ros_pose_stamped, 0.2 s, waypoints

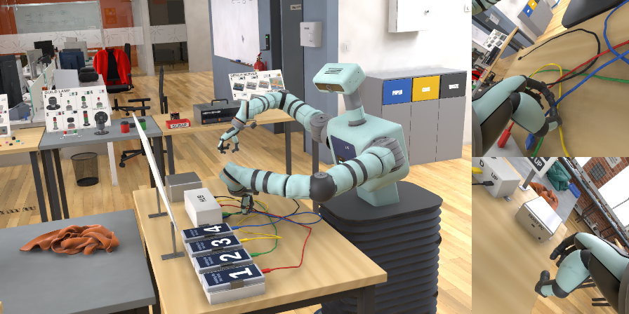R 498 -331 131, 0 0 -100, 100 0 0, 14, tips 14 21 90, 14 58 91, 6 36 62. L 553 71 21, 0 0 -100, 53 85 0, 0, tips 16 -32 91, 19 -43 92, 5 -37 58. Base. Camera 1010 1603 696, -26 -92 -28, -96 28 -5
right_pose: {position: {x: 0.4982, y: -0.3314, z: 0.1309}, orientation: {x: -0.709, y: -0.706, z: 0.000, w: 0.003}}
right_gripper: {position: 0.0140}
right_thumb: {thumb_x: 0.0140, thumb_y: 0.0205, thumb_z: 0.0902}
right_index: {index_x: 0.0141, index_y: 0.0579, index_z: 0.0914}
right_middle: {middle_x: 0.0057, middle_y: 0.0364, middle_z: 0.0622}
left_pose: {position: {x: 0.5526, y: 0.0714, z: 0.0209}, orientation: {x: -0.278, y: -0.961, z: 0.001, w: 0.000}}
left_gripper: {position: 0.0000}
left_thumb: {thumb_x: 0.0159, thumb_y: -0.0317, thumb_z: 0.0906}
left_index: {index_x: 0.0190, index_y: -0.0431, index_z: 0.0917}
left_middle: {middle_x: 0.0052, middle_y: -0.0366, middle_z: 0.0581}
base: {forward: 0.0000, left: 0.0000, turn_left: 0.000}

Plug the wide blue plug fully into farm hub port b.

right_pose: {position: {x: 0.4983, y: -0.3313, z: 0.1309}, orientation: {x: -0.709, y: -0.706, z: 0.000, w: 0.003}}
right_gripper: {position: 0.0138}
right_thumb: {thumb_x: 0.0140, thumb_y: 0.0203, thumb_z: 0.0902}
right_index: {index_x: 0.0139, index_y: 0.0579, index_z: 0.0913}
right_middle: {middle_x: 0.0057, middle_y: 0.0364, middle_z: 0.0624}
left_pose: {position: {x: 0.5527, y: 0.0714, z: 0.0209}, orientation: {x: -0.278, y: -0.961, z: 0.001, w: 0.000}}
left_gripper: {position: 0.0002}
left_thumb: {thumb_x: 0.0150, thumb_y: -0.0395, thumb_z: 0.0866}
left_index: {index_x: 0.0173, index_y: -0.0364, index_z: 0.0878}
left_middle: {middle_x: 0.0052, middle_y: -0.0366, middle_z: 0.0551}
base: {forward: 0.0000, left: 0.0001, turn_left: 0.000}
